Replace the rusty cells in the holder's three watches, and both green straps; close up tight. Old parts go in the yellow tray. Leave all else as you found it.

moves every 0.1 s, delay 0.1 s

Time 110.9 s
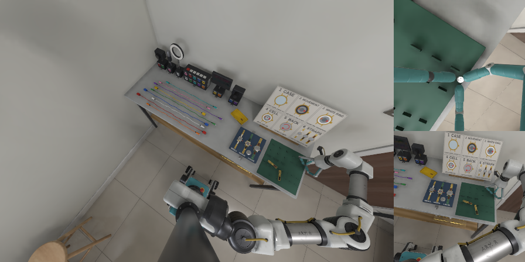C568 R686738277500600500585500447015t500486667i512507667m487507668e634646205

R498503499t500503500i498499500m502499500
Rt500504500i496498500m504497500
Rt500504500m504497500
Rt500501500i499499499m502499499
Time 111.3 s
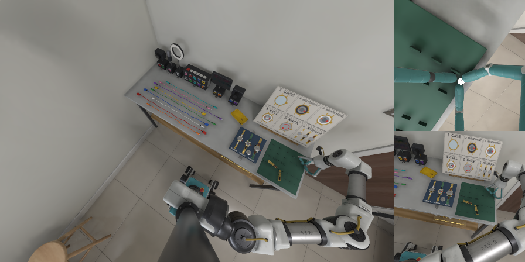C568 R686739277500600500585500447009t500490667i510505667m490505668e635646205

Rt500502498i496498497m504498497
R499499498
R499496498t500503499i495498498m504498498
R499492499i496498499
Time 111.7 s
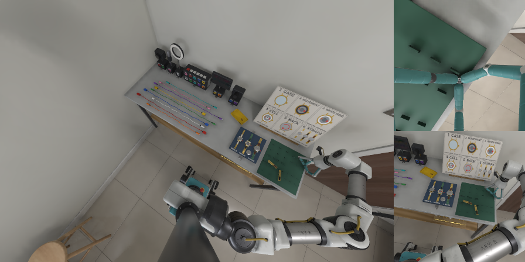C568 R686739277500600500585500447005t500491665i508505666m492504666e634646205

R498488499i496498499m504498499
R498485500t500503498i496497498
R498484499t500504497i495497497m505498497
R498487500t500505497i494497497m506497497
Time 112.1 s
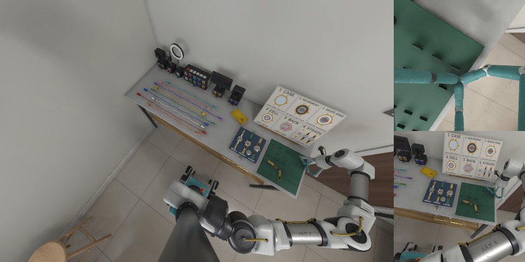C568 R686735277500600500585500447005t500491666i508504666m492504666e634645204

Ri493496496m506496496
Rt500506497m507496496
Rt500507496i492495495m508495495
R499498499i491495495
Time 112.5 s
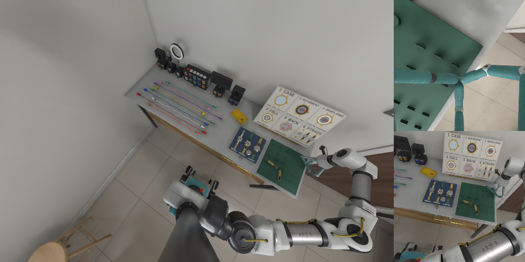C568 R686734277500600500585500447005t500491666i508504666m492504666e634645204

Rt500508495i490494494m509495494
R497495500500499499500m510494494
R494490501500496499500t500509494i489493493m511494493
R486486505500494500500
R476485509500493500500t500510494i488492492m512493492
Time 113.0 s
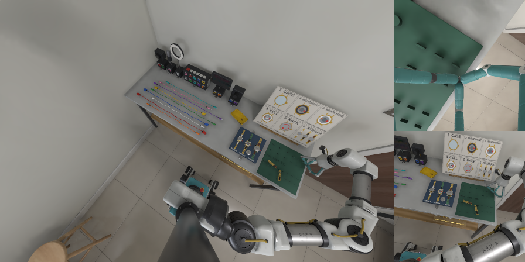C568 R685732277501600500586500449005t500491666i508505666m492504666e634644203

R464488514500493500500
R453491517500493500500t500511493i486492491m513492491
R443495521500493500500
R435497524500493501500e500496504
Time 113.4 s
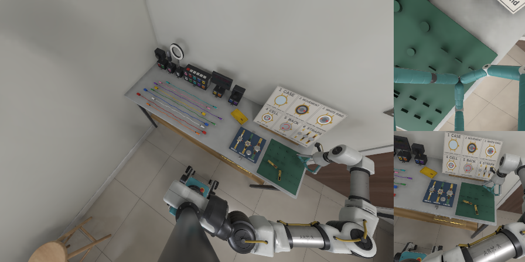C568 R673729282501600500590500456005t500491665i508505666m492504666e634643201

R430498527500493501500
R427498528500493501500
R426499528500493500500
R426499528500493500500e500496523
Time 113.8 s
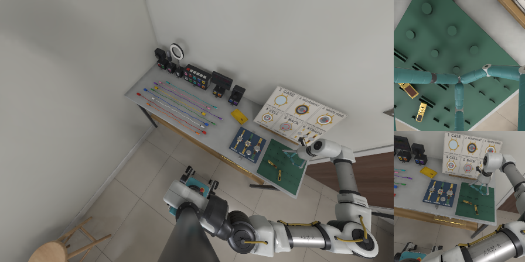C568 R648728292501600500594500465005t500491665i508505666m492504666e634641205

R426499528500493500500e499495527
R426499529500493501500e498494532
R427498529500493501500e496494537
R427499528500493501500e494493541
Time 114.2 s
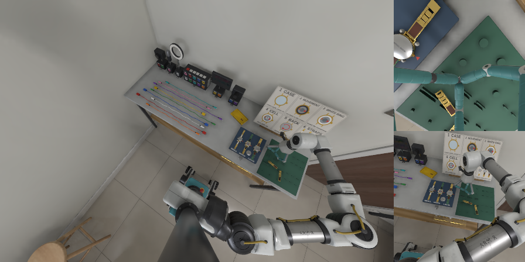C568 R623728301501600500596499472005t500491665i508505666m492504666e633638214

R430499527500493500500e493495541
R435499524500492500500e492498540
R443501521500493500500e492498535
R453504518500493501500
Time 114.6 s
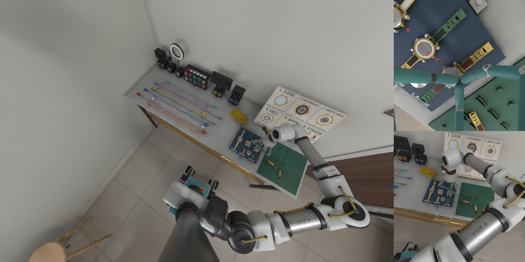C568 R602729310501600500598499481005t500491665i508505666m492504666e631636228

R464507513500493501500
R476511508500493501500
R487512504i487491491m512491492
R494510502501497500500
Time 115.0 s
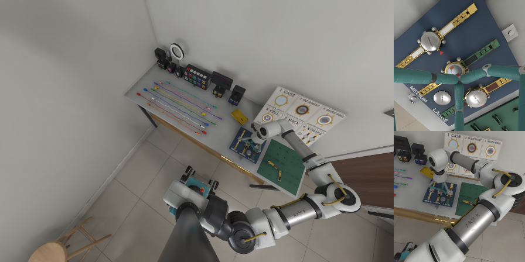C568 R593732313500600499599500488005t500491665i508505666m492504666e629637236

R498507500
R499504500
R499502499500500500500t500506497i493495496m507496496
Rt500501500i499500500m501500500
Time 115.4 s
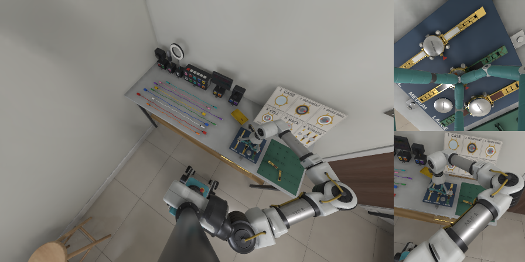C568 R592734314500600500599500489005t500491666i508504666m492504666e629638236

Rt500499500i501500500m499500500
Rt500498500i502501500m498501500
Rt500497500
Ri502501500m498501500
